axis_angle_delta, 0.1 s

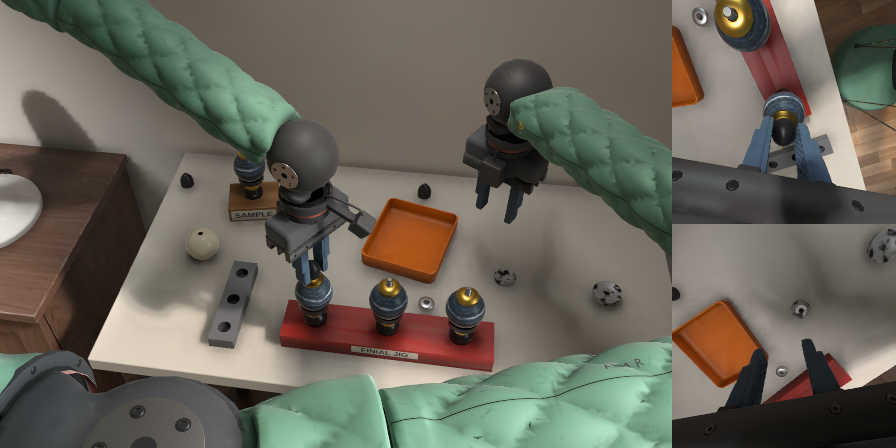R 730 -431 153, 0 0 -100, -41 -91 0, 39. L 540 -196 152, 1 0 -100, -88 48 -1, 24. Base. Camera -78 -430 913, 67 21 -71, 28 -96 -2

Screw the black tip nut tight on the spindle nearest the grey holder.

right position: 0.0 0.0 0.0
left position: 0.0 0.1 0.1; rotation: 0.00 0.00 -1.00 28.0; gripper: 1.4
